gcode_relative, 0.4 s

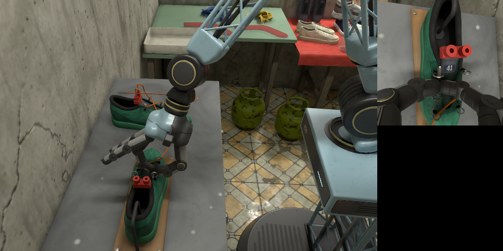R 618 199 99, 29 35 -89, 96 -5 29, 0, tips 0 -11 158, 30 120 161, 0 7 161, -30 117 164. Camera 481 700 701, 7 -75 -65, -99 -10 1

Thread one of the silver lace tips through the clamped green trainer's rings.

G91 G1 X-3.1 Y4.0 Z2.2
M100 (thumb) 0.0 -0.9 0.3
M100 (index) 0.0 -3.4 2.2
M100 (middle) 0.0 1.3 0.2
M100 (ring) 0.0 -3.2 1.9
